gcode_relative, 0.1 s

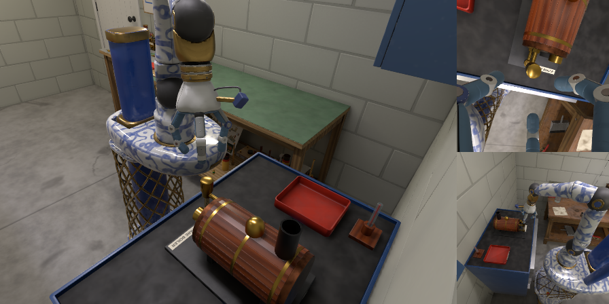R 405 -207 212, 19 -12 -98, -23 -97 7, 70, tips 0 -50 147, 34 20 142, -34 20 142. Base. Camera 745 -538 540, -52 64 -57, 76 65 5

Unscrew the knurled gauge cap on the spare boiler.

G91 G1 X2.2 Y-1.2 Z-3.2 A1.5 B1.8 C-1.1 S54.0
M100 (thumb) 0.0 4.0 -3.4
